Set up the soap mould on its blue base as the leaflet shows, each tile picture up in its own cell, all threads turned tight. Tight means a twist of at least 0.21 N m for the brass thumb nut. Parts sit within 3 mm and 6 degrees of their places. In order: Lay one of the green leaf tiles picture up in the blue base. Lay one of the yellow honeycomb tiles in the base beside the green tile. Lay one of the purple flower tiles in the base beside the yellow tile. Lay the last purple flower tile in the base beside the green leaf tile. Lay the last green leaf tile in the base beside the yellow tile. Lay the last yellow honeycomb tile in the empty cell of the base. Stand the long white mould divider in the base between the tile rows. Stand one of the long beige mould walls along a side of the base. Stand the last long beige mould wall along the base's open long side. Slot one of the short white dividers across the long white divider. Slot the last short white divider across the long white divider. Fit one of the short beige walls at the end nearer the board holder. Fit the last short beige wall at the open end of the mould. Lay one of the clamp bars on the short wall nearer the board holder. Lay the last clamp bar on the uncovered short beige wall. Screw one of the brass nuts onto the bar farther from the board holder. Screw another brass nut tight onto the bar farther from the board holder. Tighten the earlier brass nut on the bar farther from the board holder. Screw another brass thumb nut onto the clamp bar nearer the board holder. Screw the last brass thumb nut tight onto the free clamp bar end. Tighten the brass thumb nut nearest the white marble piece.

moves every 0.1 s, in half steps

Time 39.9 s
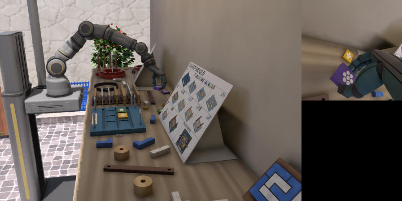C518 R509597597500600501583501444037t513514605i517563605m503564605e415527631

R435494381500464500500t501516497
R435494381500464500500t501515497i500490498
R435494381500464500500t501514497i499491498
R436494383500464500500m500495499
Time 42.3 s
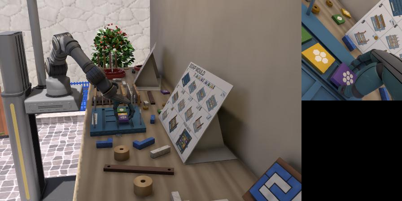C518 R470610525500600500598500518037t512514605i517563605m504564605e398537574

R502502502500498498500
R502504502500498498500t501515497i500491498
R502508502
R502510502m500495498
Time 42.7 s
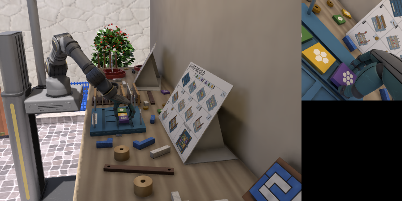C518 R470612525501600500598499519037t512514604i518563605m504564605e397538573

R500512502t502516497i499490498
R500510500t502517497m500494499
R500510500t502519496i500489498m500493499
R500508500t502520496i500488498
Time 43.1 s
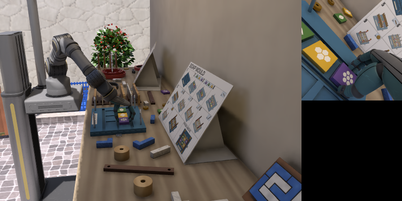C518 R470614525501600500598499519037t513514604i518563605m504564605e398539573

R500508502
R500508502t501519496
hold
Rt501517497i499489498m500494499
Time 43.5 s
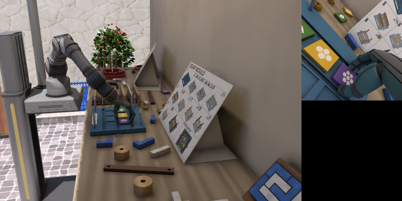C518 R470614525501600500598499519037t513514604i518563605m504564605e398539573

hold
Rt501516497i500490498
R500500500m500495499
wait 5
Rt501509499i500495499m500497499
Rt500501500i500499500m500499500
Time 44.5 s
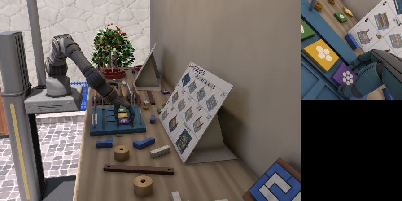C518 R470614525501600500598499519037t513514605i518563605m504564605e398539573

Rt500499500i500501500m500501500
Rt500499500i500501500m500502500
Rt500498500i500502500m500503500
Rt500498500i500503500m500503500
Rt500497500
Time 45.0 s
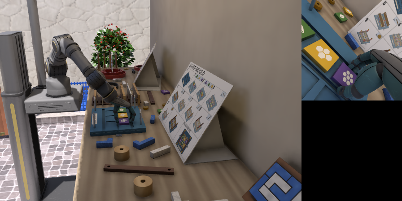C518 R470614525501600500598499519043t513512605i518567605m504567605e398539573

hold
R500488502t500497500
R500468502t500496500
R503438505
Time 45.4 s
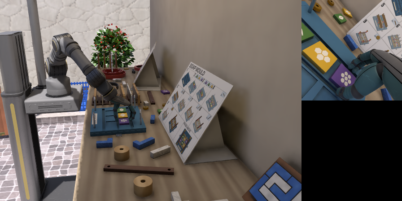C518 R470612525501600500598499519046t513509605i518568605m504568605e398538573

R507408515500498500500t499500500
R516392535502498500500t500502500
R529398565502496502500
R539424594504496501500t500502500
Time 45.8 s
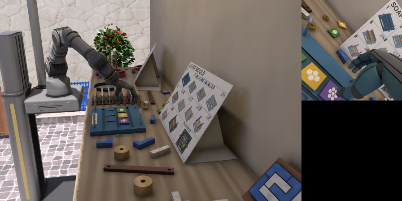C518 R473595532501600501598499520045t513510605i518568605m504568605e397531579

R547460615505496503500
R551488622507496503500
R554506625
R554512627506496501500
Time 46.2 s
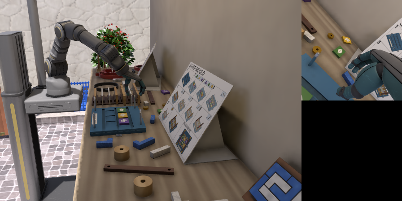C518 R482592553499600503598500522045t513510605i518568605m504568605e397524588

R554514627504496501500
R552516628504494501500
R552518628505494503500
R552516628506496501500
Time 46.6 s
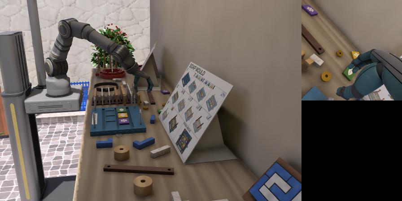C518 R491595576498600506597501525045t513510605i518568605m504568605e400522595

R554516627506496501500
R554516625506496501500
R554516625504496501500
R552516626504496501500
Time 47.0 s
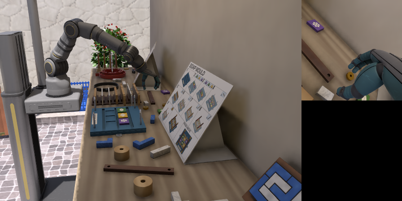C518 R500598598497600509596500527045t513510605i518568605m504568605e405523600

R552516628504496501500
R552516628506496501500
R554516627506494501500
R554516625506494501500
